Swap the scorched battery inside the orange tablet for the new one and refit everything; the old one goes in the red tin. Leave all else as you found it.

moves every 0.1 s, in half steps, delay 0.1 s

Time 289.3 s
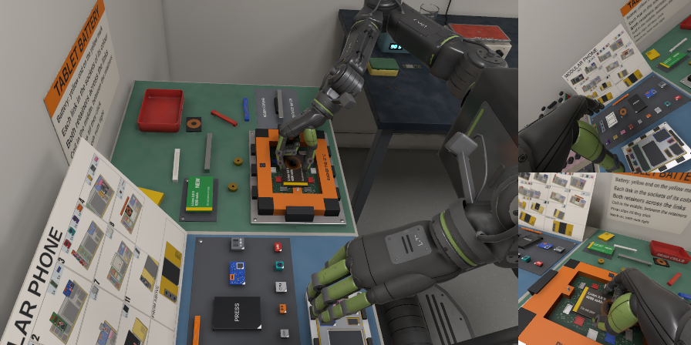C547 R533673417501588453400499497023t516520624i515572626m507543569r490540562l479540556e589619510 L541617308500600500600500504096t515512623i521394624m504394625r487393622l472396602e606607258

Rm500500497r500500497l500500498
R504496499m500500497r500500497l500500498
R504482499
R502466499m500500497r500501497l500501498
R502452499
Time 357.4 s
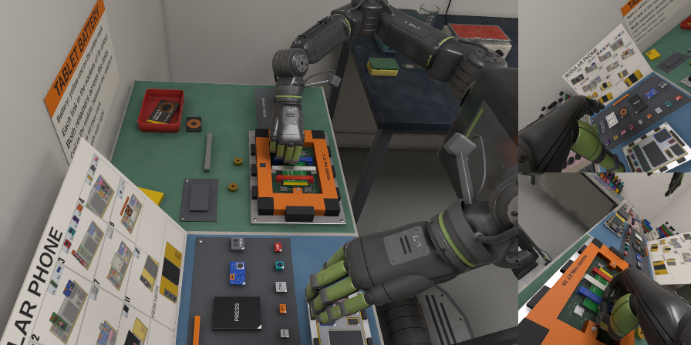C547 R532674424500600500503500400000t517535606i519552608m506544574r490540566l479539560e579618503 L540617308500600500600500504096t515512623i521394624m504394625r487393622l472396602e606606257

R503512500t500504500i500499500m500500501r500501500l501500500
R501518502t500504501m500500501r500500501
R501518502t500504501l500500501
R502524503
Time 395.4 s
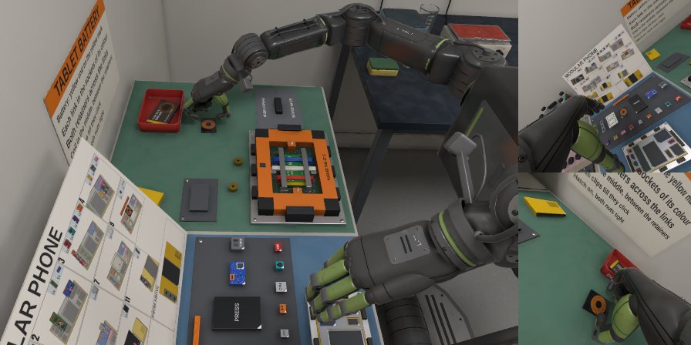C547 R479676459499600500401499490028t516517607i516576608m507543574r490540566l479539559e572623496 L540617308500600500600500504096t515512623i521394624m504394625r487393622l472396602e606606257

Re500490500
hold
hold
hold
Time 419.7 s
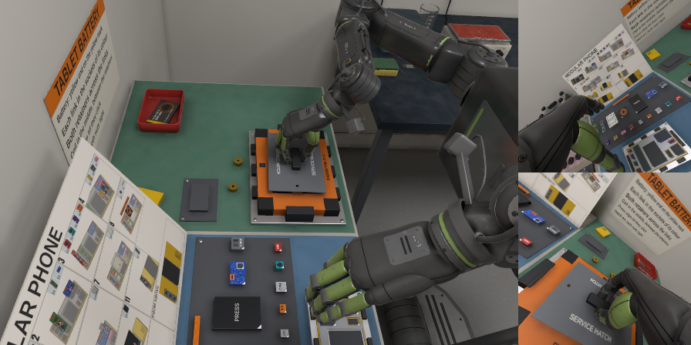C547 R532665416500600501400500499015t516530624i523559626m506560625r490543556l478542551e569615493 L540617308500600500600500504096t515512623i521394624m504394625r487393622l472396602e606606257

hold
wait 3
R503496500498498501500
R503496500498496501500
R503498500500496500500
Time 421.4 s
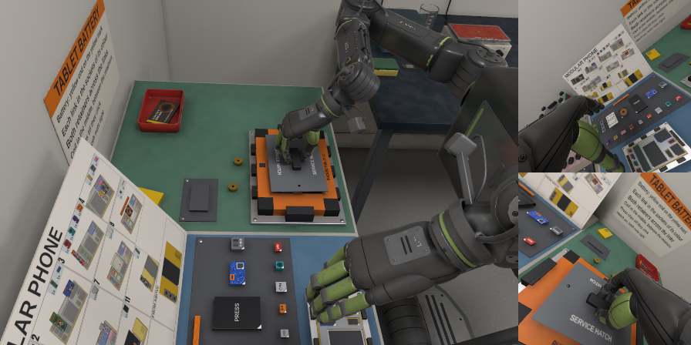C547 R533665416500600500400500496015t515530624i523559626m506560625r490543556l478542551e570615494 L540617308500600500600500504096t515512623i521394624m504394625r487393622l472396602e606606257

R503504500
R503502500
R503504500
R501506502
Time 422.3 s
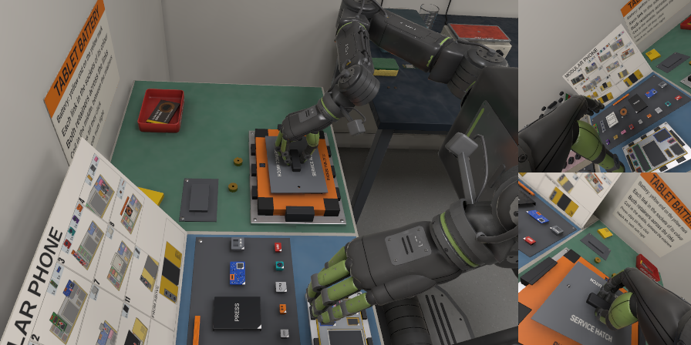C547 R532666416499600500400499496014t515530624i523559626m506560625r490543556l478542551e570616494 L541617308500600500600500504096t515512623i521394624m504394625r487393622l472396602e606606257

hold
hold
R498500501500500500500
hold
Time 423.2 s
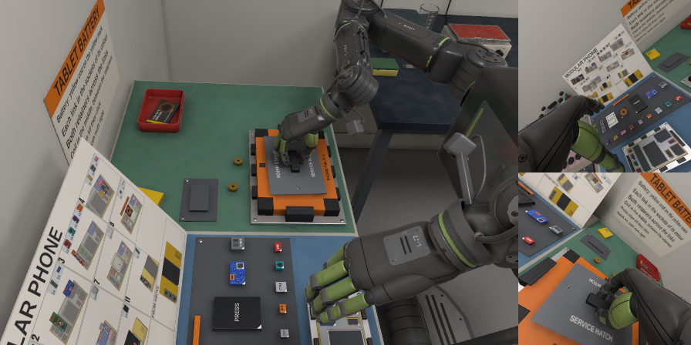C547 R532666416499600500400499496015t515530624i525559626m506560626r490543556l478542551e570616494 L540617308500600500600500504096t515512623i521394624m504394625r487393622l472396602e606606257

R504504502t501506499i499497499m500498499
R506510501500500497500t500499500i500501500m500501500
R506508501t500497500i500503500m500503500
Rt500495500i500505500m500505501
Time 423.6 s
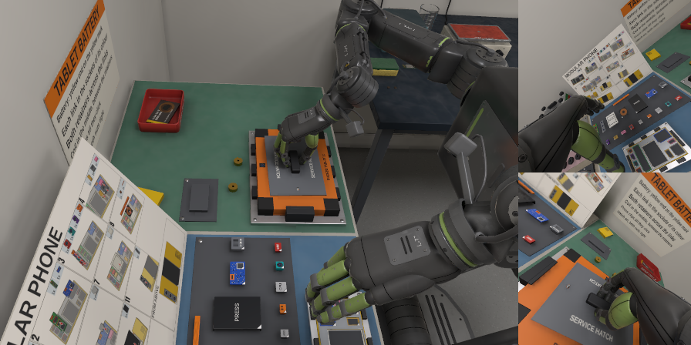C547 R532667416500600500400500496018t515528625i524561626m506561625r490543556l478542551e570617494 L540617308500600500600500504096t515512623i521394624m504394625r487393622l472396602e606606257

Rt500491499i500513499m500511500r500499502l501498502
Rt500494500i500513499m500512500r500498506l500499503
Rt500495500i499512499m500512501r500499504l501498506
R501504502500500500500i499507499m500509501r500499503l500499503
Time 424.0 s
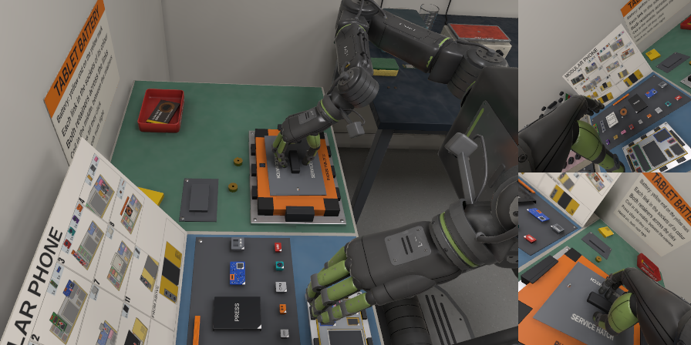C547 R533667416500600500400500496035t515522624i524574625m506571624r490541561l478540554e570617494 L541617308500600500600500504096t515512623i521394624m504394625r487393622l472396602e606606257

Rt500500501i499499500m500503501r500499506l501499505
R502504503t501512498i500495500m500497500r500499504
Rt502529492i499486498m500487497r500500501l501500500
Rt505543481i498480495m499479493r500500497
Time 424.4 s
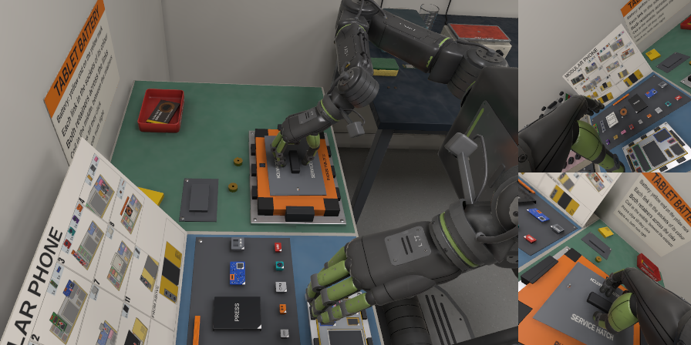C547 R533667416500600500400500496022t516532623i523569624m506569624r490540565l479539559e570617494 L541617308500600500600500504096t515512623i521394624m504394625r487393622l472396602e606606257

R501502502t504534484i498483495
Rt503524489i499489497m499487496r500500497l500500498
R500496503t502516494i500494499m500491498r500500497l500500498
R500492503t501508497i500498500m500495499l500500498
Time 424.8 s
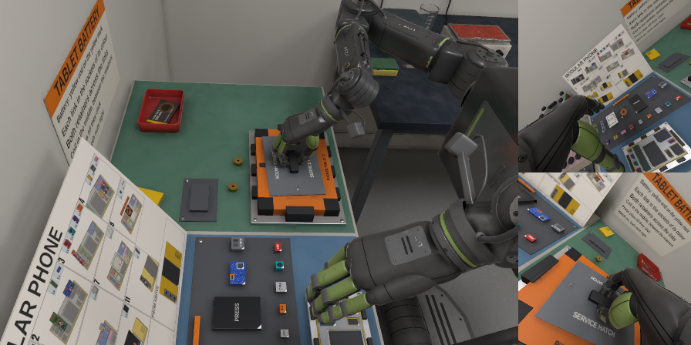C547 R533667416500600500400500495015t515536622i523566624m506566624r490540561l479540555e570617494 L541617308500600500600500504096t515512623i521394624m504394625r487393622l472396602e606606257

R501486502t501503500i500500501m500498500r500500497l501501498
R501480502t500500501i500501501m500498500l500501498
Rt500498501i501502500m500499500r500501498l500501498
Rt500501500i501499500m500497500
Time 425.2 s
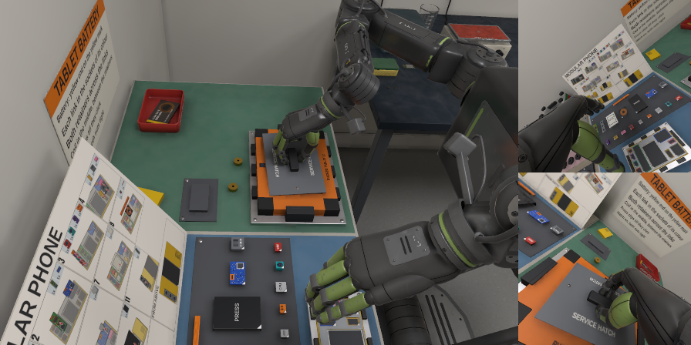C547 R533665416500600500400500496019t516534623i523567625m506567625r490540558l479541553e570616494 L540617308500600500600500504096t515512623i521394624m504394625r487393622l472396602e606606257

R501496502t500501500r499502500
Rt500500501i500499500m500498500r499501501l500500501
R503498500t499489501i500504500m500506500r500499505l500499504
R502492499500498500500t499490501i500504501m500505501
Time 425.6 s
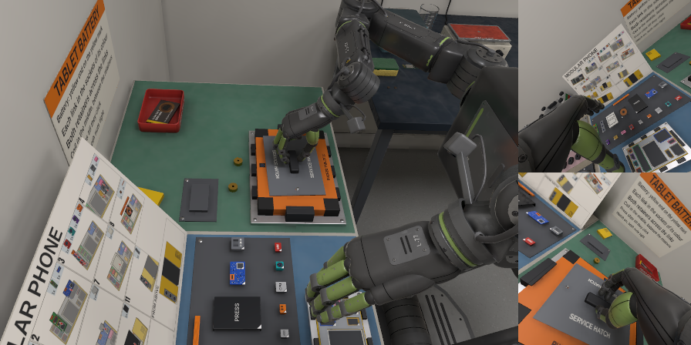C547 R532665416500600500400500496020t515532624i524567625m506566625r490541559l478540554e570615494 L540617308500600500600500504096t515512623i521394624m504394625r487393622l472396602e606606257

R496474498500494500500
R482464493500478500500t500497500r500500502l500500502
R459476486500444500500r500500502
R444490480500420500500r500500502l500500502e513502513
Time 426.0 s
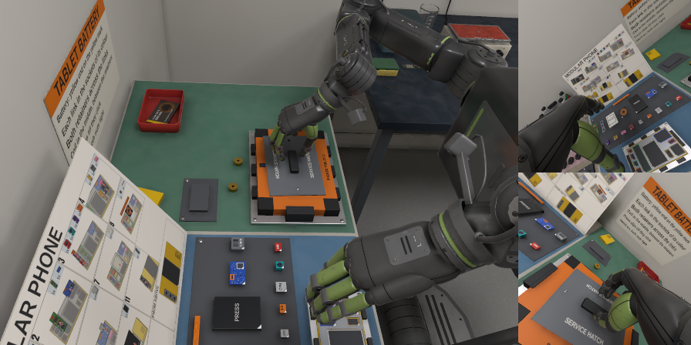C547 R528660414500600501403501475031t515524624i524570626m506569626r490540564l478540557e571614495 L540617308500600500600500504096t515512623i521394624m504394625r487393622l472396602e606606257

R438496479498416501500r500500502e504498505
R441498480498422501500r500500502e491502492
R443498478498424501500l501500501
R443500478498424501500
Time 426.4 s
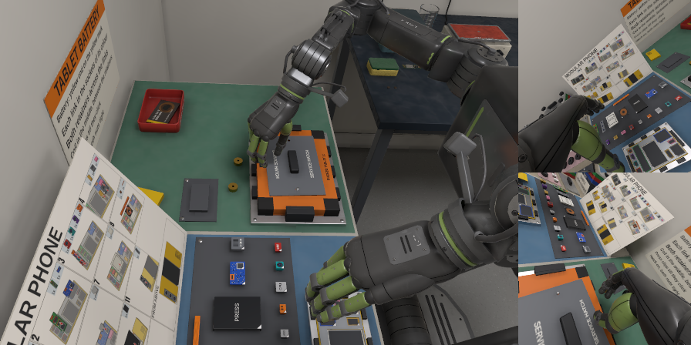C547 R514659409501600501435501424031t515524624i524570626m506569626r490540566l478540559e569615493 L540617308500600500600500504096t515512623i521394624m504394625r487393622l472396602e606606257

R443498478498424501500
R446502479498422501500l500499501e450552425
R450506481498424501500
R462532487498442501500
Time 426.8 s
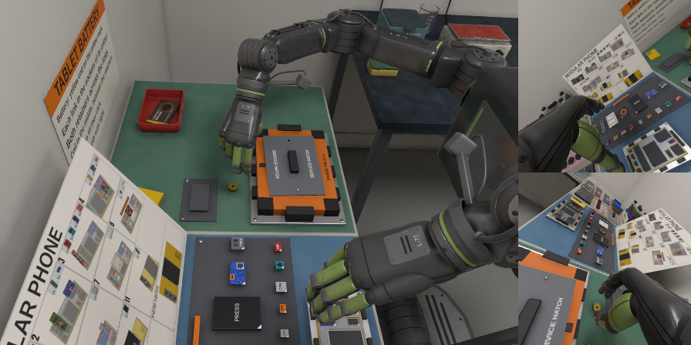C547 R502660404501600500487500401031t515524624i524570626m506569626r490540566l479539560e558623477 L540617308500600500600500504096t515512623i521394624m504394625r487393622l472396602e606606257

R473552491500466503500
R486556498501484502500
R497542502
R502524503
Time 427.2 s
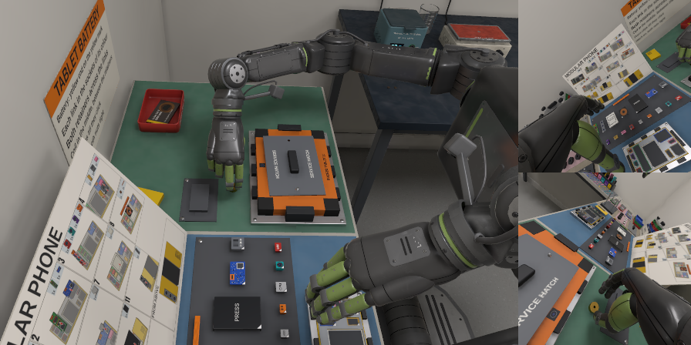C547 R498671403501600500504500400031t515524624i524570626m506569626r490540566l479539560e555629469 L540617308500600500600500504096t515512623i521394624m504394625r487393622l472396602e606606257

hold
hold
hold
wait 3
R500508503
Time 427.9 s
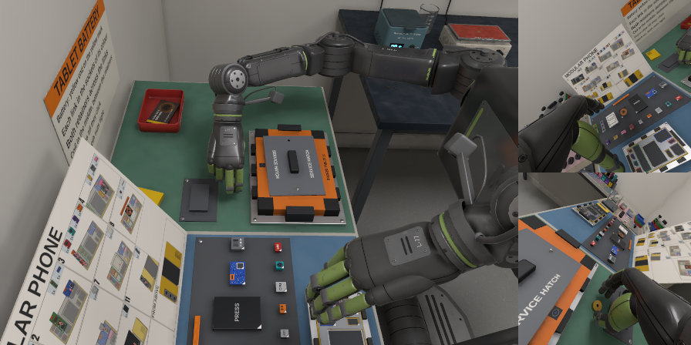C547 R498672403500600500503500400031t515524624i524570626m506569626r490540566l479539560e555630469 L540617308500600500600500504096t515512623i521394624m504394625r487393622l472396602e606606257

R499516506
R501518504
R501516502
R501510502
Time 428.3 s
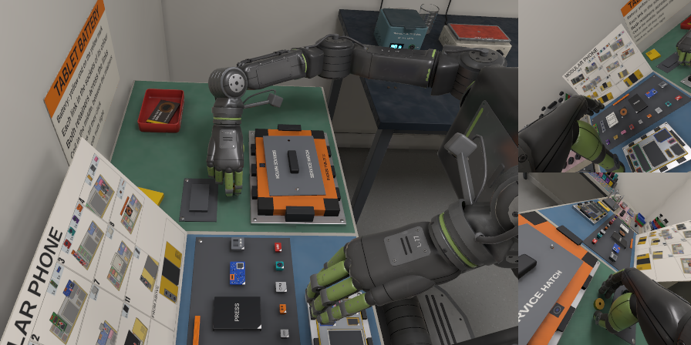C547 R498676403501600500503500400031t515524624i524570626m506569626r490540566l479539560e555632469 L540617308500600500600500504096t515512623i521394624m504394625r487393622l472396602e606606257

R501504502
hold
hold
R502500503
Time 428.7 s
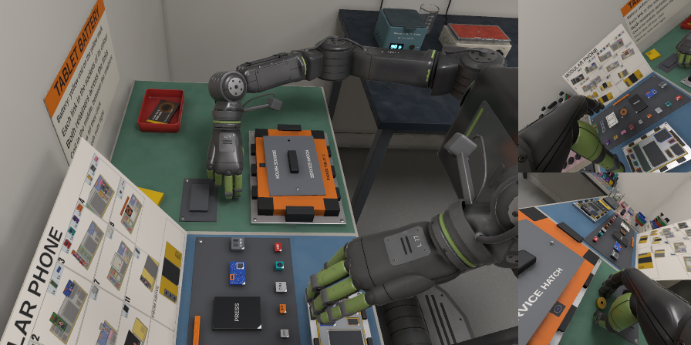C547 R498677403500600500503500400031t515524624i524570626m506569626r490540566l479539560e555632469 L540617308500600500600500504096t515512623i521394624m504394625r487393622l472396602e606606257

hold
hold
Ri500499499
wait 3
Rt500505500i500497501m500495500
hold
Ri500496500m500495500
Rt500504500i500493500m500495500
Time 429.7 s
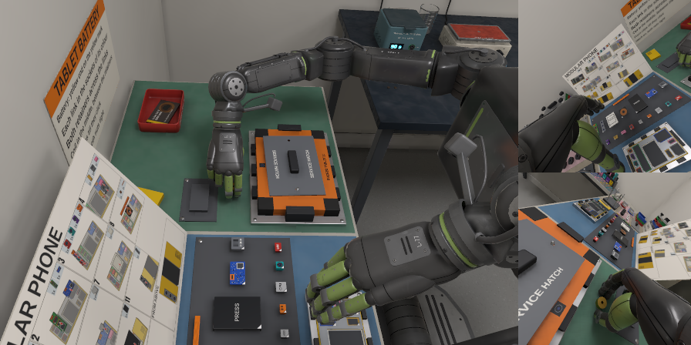C547 R498677403500600500503500400024t515528624i524567626m506565626r490540566l479539560e555632469 L540617308500600500600500504096t515512623i521394624m504394625r487393622l472396602e606606257

Rt500504500m500495500
Rt500504500i500494500m500495500
Rt500499500i500493500m500494500
Rt500503499i500497499m500498499
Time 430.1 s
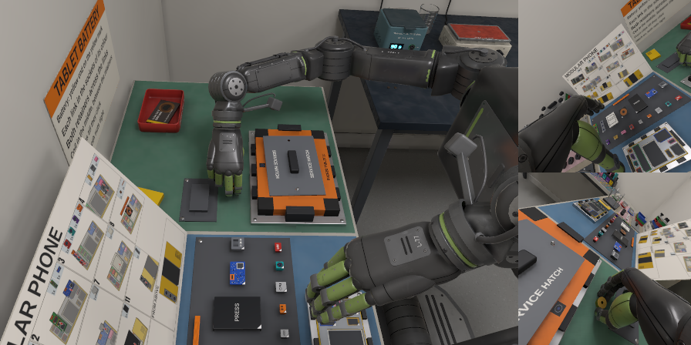C547 R498677403500600500503500400016t515530625i524561626m506560626r490540566l479539560e555632469 L540617308500600500600500504096t515512623i521394624m504394625r487393622l472396602e606606257

Rt501509497i499496498m500497498r500500498l500501498
Rt502516496i499496498m500497498r500500497l501500497
Rm500495498l501501497
Ri499494498r500500497l501501497
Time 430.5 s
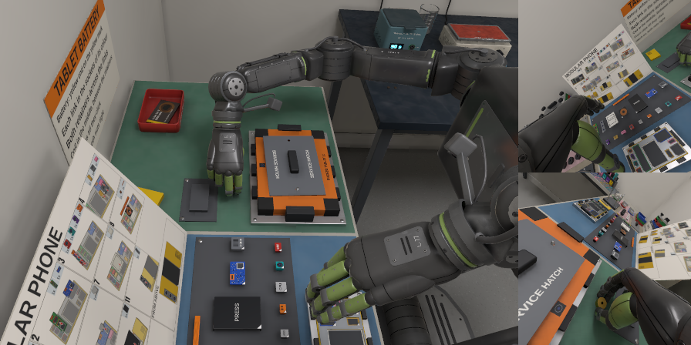C547 R498677403500600500503500400013t515531624i524560626m506560625r490540564l479539558e555632469 L540617308500600500600500504096t515512623i521394624m504394625r487393622l472396602e606606257

Rm500494497r500500497
Rr500500497l500500498
Ri498493498r500500497l500500498
R504488502
